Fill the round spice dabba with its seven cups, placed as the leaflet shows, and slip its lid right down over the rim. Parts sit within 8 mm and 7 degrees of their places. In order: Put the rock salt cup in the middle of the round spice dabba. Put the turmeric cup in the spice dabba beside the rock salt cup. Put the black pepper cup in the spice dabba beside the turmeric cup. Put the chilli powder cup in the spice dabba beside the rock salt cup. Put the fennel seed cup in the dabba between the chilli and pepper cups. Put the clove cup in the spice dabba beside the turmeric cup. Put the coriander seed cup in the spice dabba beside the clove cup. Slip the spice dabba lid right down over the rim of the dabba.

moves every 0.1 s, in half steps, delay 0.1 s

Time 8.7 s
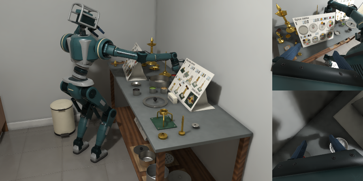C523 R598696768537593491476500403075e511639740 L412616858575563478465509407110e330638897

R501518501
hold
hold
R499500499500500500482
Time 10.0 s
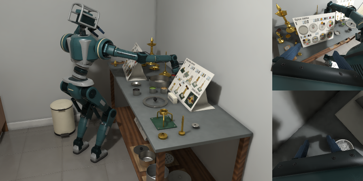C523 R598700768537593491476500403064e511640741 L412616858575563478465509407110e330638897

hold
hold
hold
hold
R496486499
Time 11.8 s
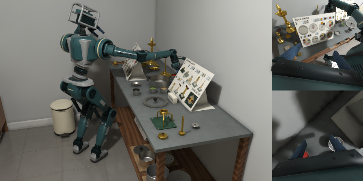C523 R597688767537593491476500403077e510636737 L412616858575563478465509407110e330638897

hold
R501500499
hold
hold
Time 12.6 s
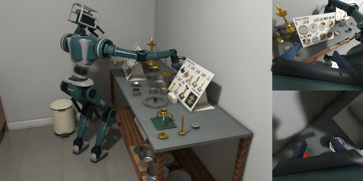C523 R597688768536593493479500402077e510636738 L412616858575563478465509407110e330638897

R476490497500468508500
R474488495499466510500
R474488495500464511500
R474490495499464513500
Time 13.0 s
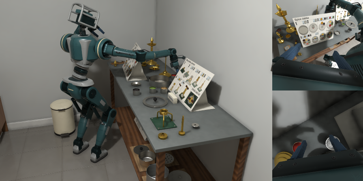C523 R592685767531595501503500400077e509634732 L412616858575563478465509407110e330638897

R474490495498464511500
R473488497498464511500
R473488494496464510500
R473488494496464510500
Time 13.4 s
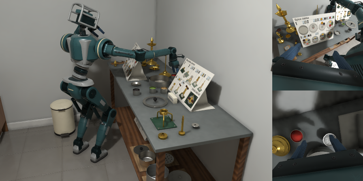C523 R586683766522597507531500405077e508632728 L412616858575563478465509407110e330638897

R473490494496466510500
R474488493496466510500
R474488493495464509500
R476488494495464509500
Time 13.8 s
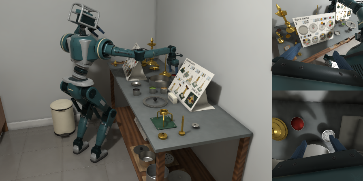C523 R580680765513599509555500417077e507630726 L412616858575563478465509407110e330638897

R477490492492464509500
R483494492492464509500
R486496492493464507500
R488498492492466506500
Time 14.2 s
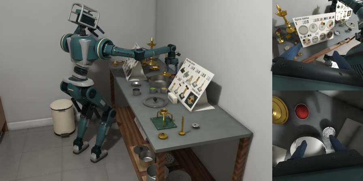C523 R576678763505600506576500435077e506629725 L412616858575563478465509407110e330638897

R491498492492466506500
R493500493492464506500
R495502493490464505500
R498502493490464505500
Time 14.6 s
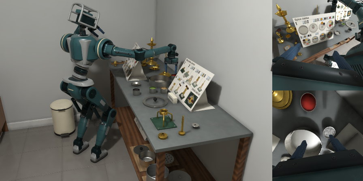C523 R574678762501600501591500459077e507630727 L412616858575563478465509407110e330638897

R500504492492464503500
R501504493492464503500
R502506491490464502500
R504506493490464502500
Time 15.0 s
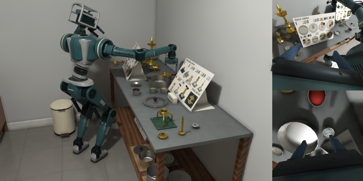C523 R574679760499600494599500485077e508631729 L412616858575563478465509407110e330638897

R505506491489464500500
R507508493490464499500e503494500
R510508493490464499500
R511508491491464498500
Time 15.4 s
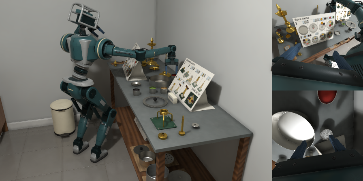C523 R575680758502599486599500513077e508631730 L412616858575563478465509407110e330638897

R510510493491464498500
R511510491491464498500
R512510492491464498500
R514510494491464498500
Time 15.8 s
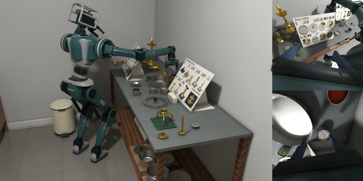C523 R578682756509598481592499540077e508631729 L412616858575563478465509407110e330638897

R515510495493464496500
R514510497493464496500
R513510495491464495500
R514512494493464493500
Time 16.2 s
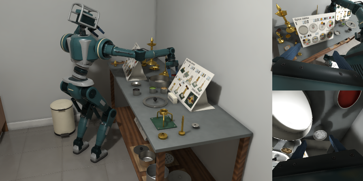C523 R581685755517596479577500564077e507631728 L412616858575563478465509407110e330638897

R514512494495464493500
R514510497495466493500
R514508497494468495500
R510506498496476496500
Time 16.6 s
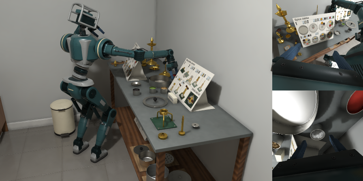C523 R584687754528594480557500582077e506630724 L412616858575563478465509407110e330638897

R506504500498484496500
R501502499
hold
hold
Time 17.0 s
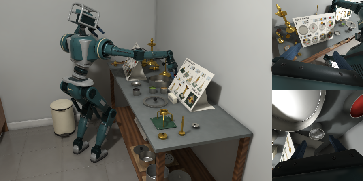C523 R585688754532593482549500587077e505629722 L412616858575563478465509407110e330638897

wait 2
R504514498
R506530497
R503540497
R501542496500500500491
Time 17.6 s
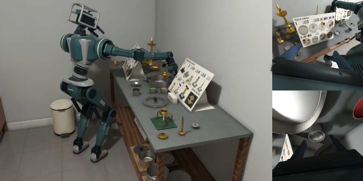C523 R586692753532593482549500587077e505630723 L412616858575563478465509407110e330638897

R500538497
R500530500
R500516500
hold
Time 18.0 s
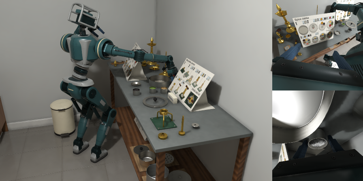C523 R586700753532593482549500587068e506631724 L412616858575563478465509407110e330638897

hold
R500498500500500500482
hold
R500500500
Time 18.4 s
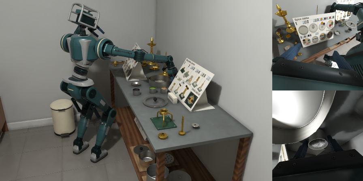C523 R586700753532593482549500587061e506631724 L412616858575563478465509407110e330638897

hold
hold
hold
R500480500500500500490
R500458500
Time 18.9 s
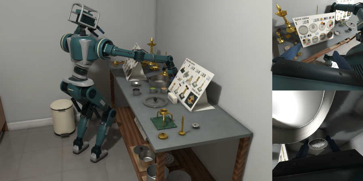C523 R586699753532593482549500587057e506631724 L412616858575563478465509407110e330638897

R496432502500498500500
R485416505500496500500
R458418507500492500500
R433434511500486500500
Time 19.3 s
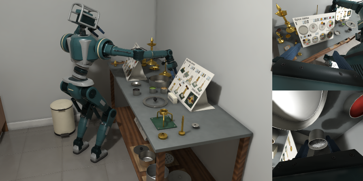C523 R583684754533593483547500589057e504628721 L412616858575563478465509407110e330638897

R413462515501482501500
R403488517500478503500e458466448
R402516518500478503500e458474454
R409538516501482501500e466478466
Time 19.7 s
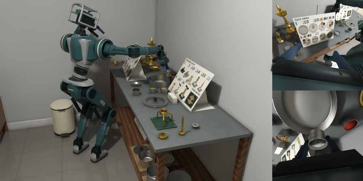C523 R564677757535593488533500594057e496619709 L412616858575563478465509407110e330638897

R433560511501486501500
R458574507500490503500
R480566504
R493546502
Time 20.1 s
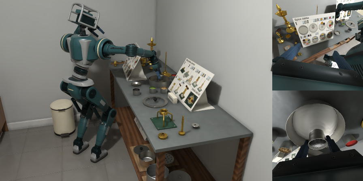C523 R552691759535593491524500597057e491616705 L412616858575563478465509407110e330638897

R499522499
hold
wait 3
R500502500
R499506501
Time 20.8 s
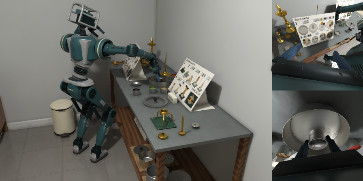C523 R552695759535593491524500597057e492617706 L412616858575563478465509407110e330638897

R497510500
R497510500
R497510500
R499510499
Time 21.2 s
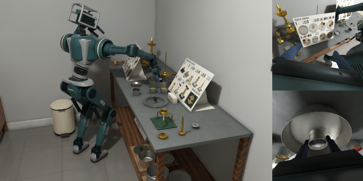C523 R551697759535593491524500597057e493617706 L412616858575563478465509407110e330638897

R500508500
R500504500501500499500
R500502500
hold
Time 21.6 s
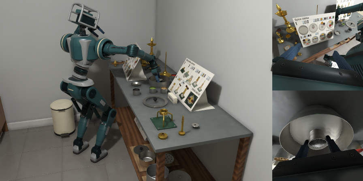C523 R551699759536593491524500597057e493617707 L412616858575563478465509407110e330638897

R500502500
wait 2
R500502500500500500510
R500502500500500500509
hold
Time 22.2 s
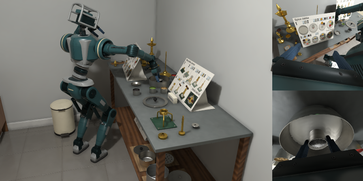C523 R551699759536593491524500597057e493617707 L412616858575563478465509407110e330638897

hold
R500490500
R500472500
R500448500
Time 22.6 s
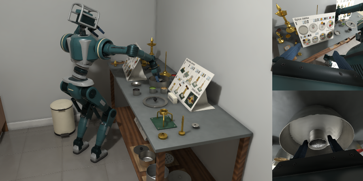C523 R551698759536593491524500597066e493617706 L412616858575563478465509407110e330638897

R500422500501500501500e482494484
R501406501503500503510
R500400503504500501500
R501400501507500501500
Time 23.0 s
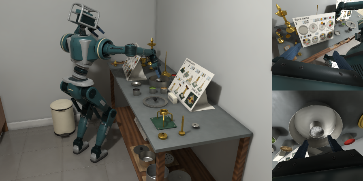C523 R551682759535593493524498597066e489615703 L412616858575563478465509407110e330638897

R500404503509498502500
R501418501509498502500
R501442501506500503500e498510496
R500466500503500503500e503510500
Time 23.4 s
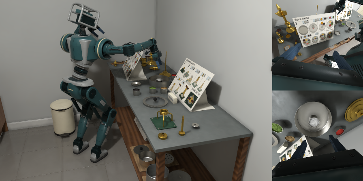C523 R551662760534594499523493597076e486614701 L412616858575563478465509407110e330638897

hold
hold
hold
R501500501
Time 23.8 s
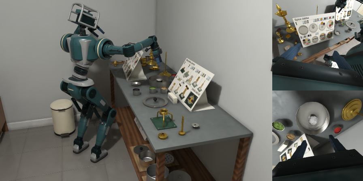C523 R551657759533594500523492597076e487615701 L412616858575562478465509407110e330638897

B500500497
R500500500 B500501488
B501503474
B502505460
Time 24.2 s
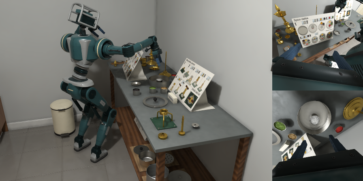C523 R550657756533594499525492596076e486615699 L413616857574563476463509408110e331638897

B503506448
B504506439
B504507432
B504508429
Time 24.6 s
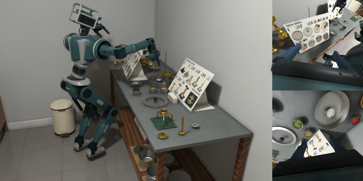C523 R543657730533594494541492591076e471615687 L425616853569563464448509415110e348638906

B505508428
B505507430
B504507435
B503506444
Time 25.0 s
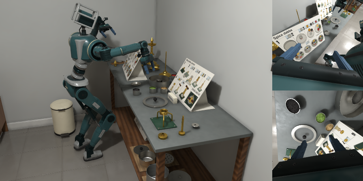C523 R527657700530594487559492580076e447615673 L438616846560563450431509428110e375638914

B502505455
B502503467
B501502481
hold
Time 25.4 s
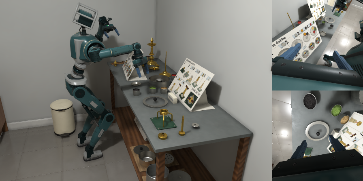C523 R514657684529594483569492572076e430615667 L445616840553563443422509438110e394638915

hold
hold
hold
hold
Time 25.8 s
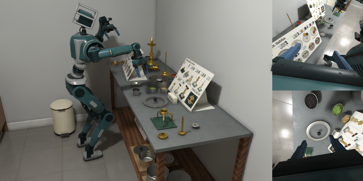C523 R514657684529594483569492572076e429615666 L445616840553563443422509438110e395638915

L506502520502498502466
L515504544503496505500
L524506570507492508500
L530508590509490508500
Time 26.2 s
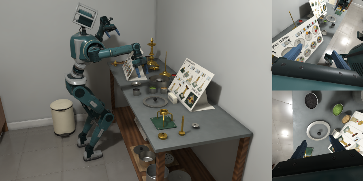C523 R514657684528594483569492572076e429615666 L447616846552565445423508436096e393638916

L535514599508490510500
L538520602510488512500
L543528599510486512500
L546536593510484510500
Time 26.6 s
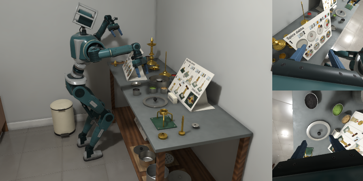C523 R514657684528594483569492572076e429615666 L455620868551573454428506431076e387638918

L549546590510482510500
L552552584508482512500
L554560576508482512500
L555566571508482512500
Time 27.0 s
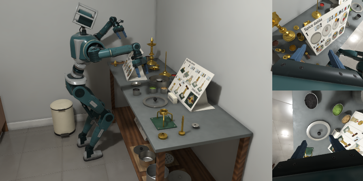C523 R514657684529594483569492572076e429615666 L465630887549579464437504423076e386639918

L556570567508480512500
L557574561506480511500
L556578555506480509500
L555580550504480509500
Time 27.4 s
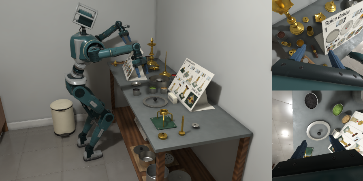C523 R514657684529594483569492572076e429615666 L477646902545585474448502415076e390641917

L556582546504480509500
L559584543504480509500
L557584540504480509500
L556584536504480509500
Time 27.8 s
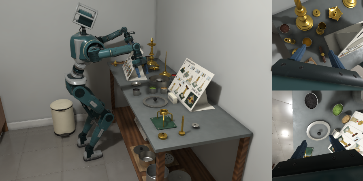C523 R514657684528594483569492572076e429615666 L489665912541589483460501408076e397644913

L554582534502482509500
L551578529502482509500
L538560522503486505500
L526538514502492502500
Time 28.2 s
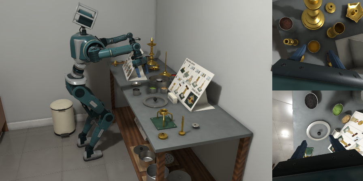C523 R514657684528594483569492572076e429615666 L499682919536593489473499404076e407646907

L515516507
L508504500502498500500
hold
hold
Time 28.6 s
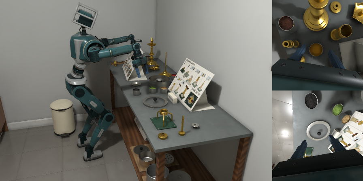C523 R514657684528594483569492572076e429615666 L502686920536593491475500403076e411645904

hold
L498516502
L493534503
L493546503
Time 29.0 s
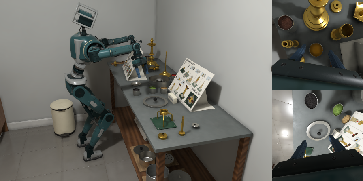C523 R514657684528594483569492572076e429615666 L501688921536593491475500403076e411646904

L495548503498500498492
L498542502
L500532502
L502518500
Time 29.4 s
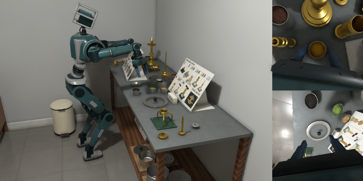C523 R514657684528594483569492572076e429615666 L501698921536593490475500403068e409651903

hold
hold
L500500500500500500482
hold
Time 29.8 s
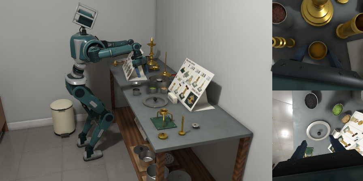C523 R514657684528594483569492572076e429615666 L501699921537593491475500403066e410651903

hold
hold
hold
L500498498500500500491
hold
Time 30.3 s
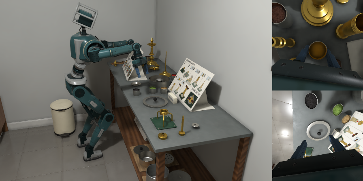C523 R514657684528594483569492572076e429615666 L501699921537593491475500403056e410651903

hold
hold
L500480502
L500456502
L498430500500498500500
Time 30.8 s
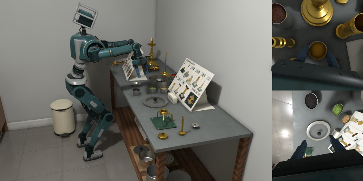C523 R514657684528594483569492572076e429615666 L501698921536593491475500403056e409651903

L498410500500494500500e504470509
L500398500500488502500
L500396500500484502500
L500396500500480500500
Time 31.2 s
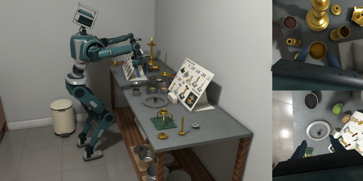C523 R514657684528594483569492572076e429615666 L501679921537593492480500402056e410644905

L500396502500476500500
L499396504500472500500
L499396504500472500500
L499400504500472500500
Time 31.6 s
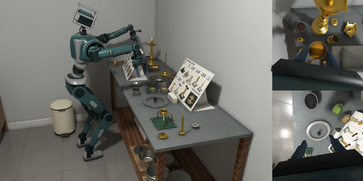C523 R514657684528594483569492572076e429615666 L501656922537593499498500400056e413633905

L500408502500472500500
L500432500500478500500
L500454502500486500500
L500478502502492500500
